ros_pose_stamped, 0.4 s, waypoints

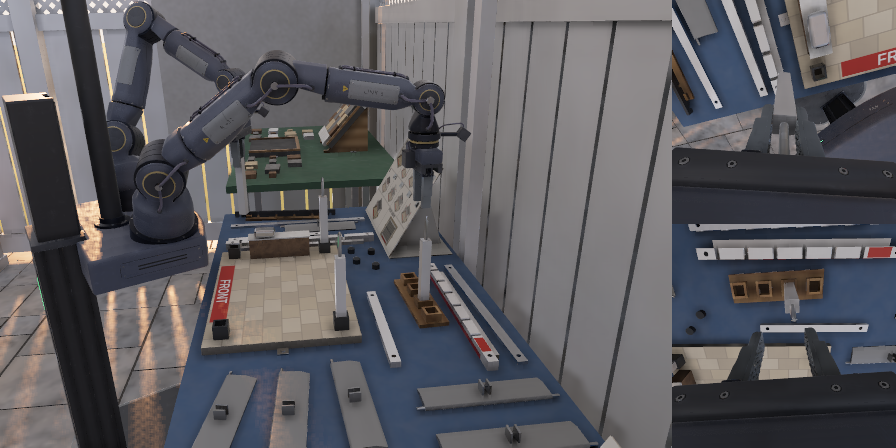R 533 -540 1054, 0 0 -100, -39 -92 0, 42. L 335 12 1061, 1 0 -100, -74 -67 -1, 21. Base. Camera -249 -1385 1428, 51 78 -35, 83 -55 -2
right_pose: {position: {x: 0.5326, y: -0.5399, z: 1.0537}, orientation: {x: -0.980, y: 0.198, z: 0.001, w: 0.001}}
right_gripper: {position: 0.0423}
left_pose: {position: {x: 0.3355, y: 0.0124, z: 1.0614}, orientation: {x: -0.914, y: 0.406, z: -0.004, w: 0.002}}
left_gripper: {position: 0.0212}
base: {forward: 0.0000, left: 0.0000, turn_left: 0.000}

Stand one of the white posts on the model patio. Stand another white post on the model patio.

right_pose: {position: {x: 0.5349, y: -0.5543, z: 1.0462}, orientation: {x: -0.978, y: 0.211, z: 0.000, w: -0.003}}
left_pose: {position: {x: 0.2777, y: -0.0343, z: 1.0106}, orientation: {x: -0.966, y: 0.257, z: -0.004, w: 0.002}}
left_gripper: {position: 0.0004}
base: {forward: -0.0001, left: 0.0001, turn_left: 0.000}
